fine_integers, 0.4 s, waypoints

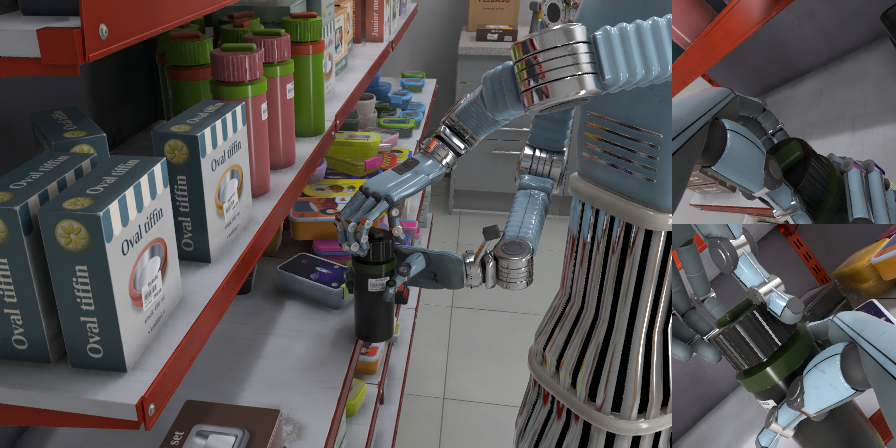R 465 -139 110, 91 37 -20, 38 -93 1, 64, tips 16 50 129, 25 130 127, 6 132 128, -11 135 123, -28 135 107. L 449 -158 183, 0 4 -100, -100 7 1, 72, tips 16 -41 127, 25 -131 127, 7 -130 127, -11 -125 123, -28 -128 106. Camera 964 742 695, -40 -81 -42, -89 45 -1
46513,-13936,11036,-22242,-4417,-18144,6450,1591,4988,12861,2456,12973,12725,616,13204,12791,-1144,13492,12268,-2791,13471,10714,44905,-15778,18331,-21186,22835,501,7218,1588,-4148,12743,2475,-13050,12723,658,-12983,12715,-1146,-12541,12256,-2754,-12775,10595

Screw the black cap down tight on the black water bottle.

46519,-13824,11122,-22251,-4465,-18164,4988,1489,6754,12757,2376,11106,12647,618,12109,12745,-1130,13019,12321,-2589,13175,10812,45225,-15526,18322,-11769,29007,648,5041,1683,-6603,12853,2377,-11252,12688,657,-12016,12614,-1149,-12572,12256,-2755,-12753,10602
